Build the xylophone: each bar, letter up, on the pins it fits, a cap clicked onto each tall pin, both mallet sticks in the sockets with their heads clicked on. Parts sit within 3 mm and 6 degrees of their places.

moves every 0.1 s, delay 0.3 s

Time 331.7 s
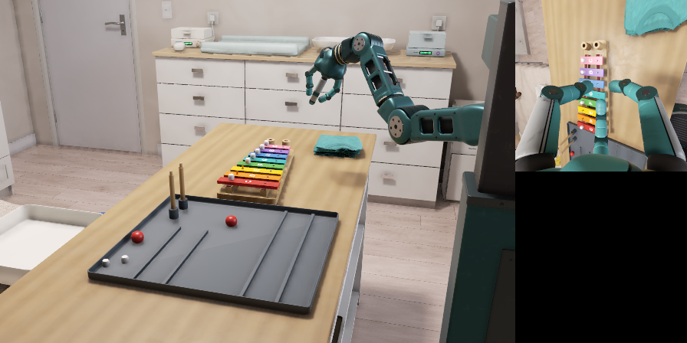C520 R542584639466587536560550437029t500477652i520511653m480511652e592583559

R500501501 B506500556
B507500563
R499500499 B508501569
B509501573
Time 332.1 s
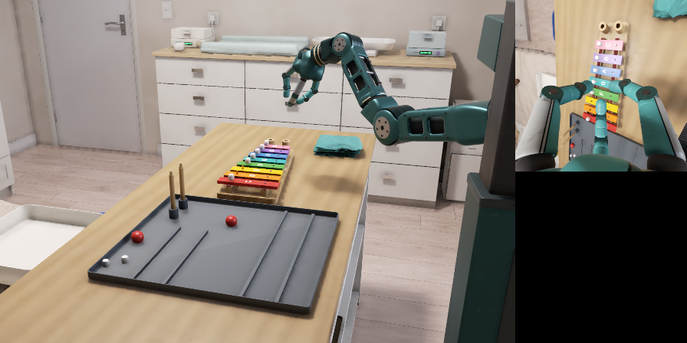C520 R523584631462587532566550444029t500477652i520511653m480511652e582583557

B509501576
R500500500 B510501578
B510501581
R500500499500499500500 B510501581
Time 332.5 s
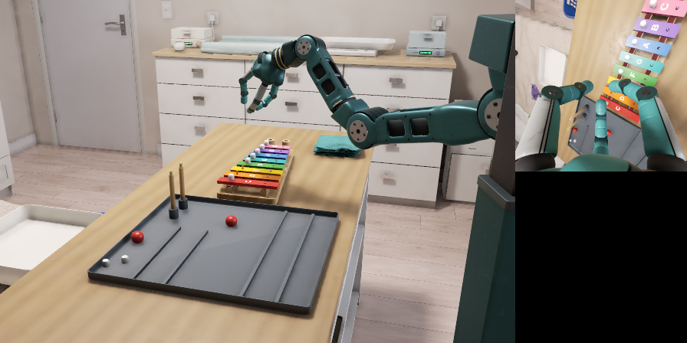C520 R491584611456587524576550459029t500477652i520511653m480511652e564583551

B509501580
B509501579
B509501576
B509501571
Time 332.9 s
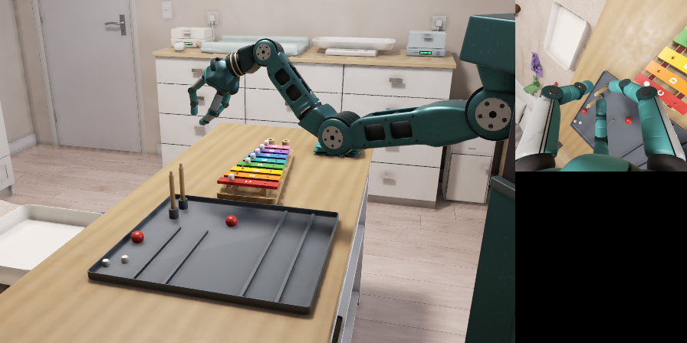C520 R461584580452587512584550479029t500477652i520511653m480511652e546583540

B508501566
B507501560
B506501553
R501499501 B506500545
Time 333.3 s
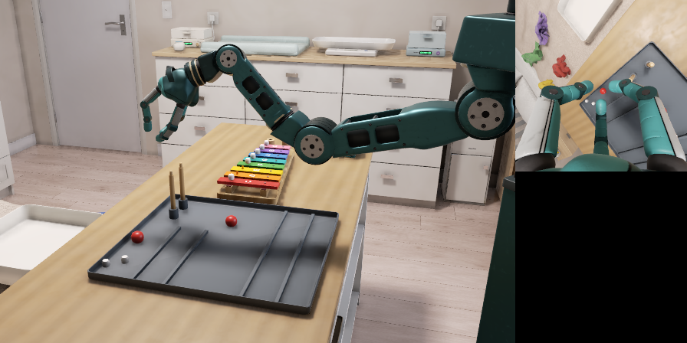C520 R439584545451587501587549499029t500477652i520511653m480511652e531583525

B505500537
B503500529
R500500501 B502500520
B501500510
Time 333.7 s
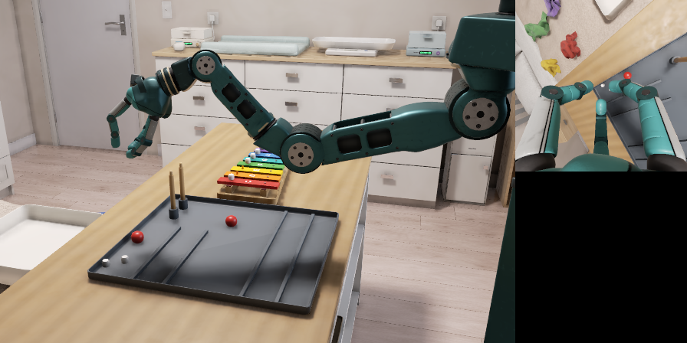C520 R429584517451587493586549513029t500477652i520511653m480511652e523583513

R501499502500501500500
R500500502
hold
hold
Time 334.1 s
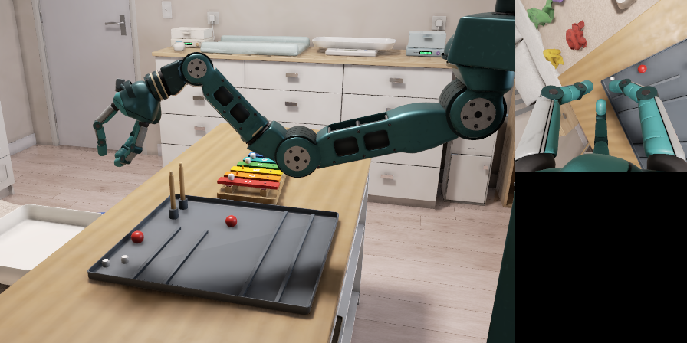C520 R426584506452587490585550519029t500477652i520511653m480511652e521583508

R500501500
R500507499
R501516498
R501527496
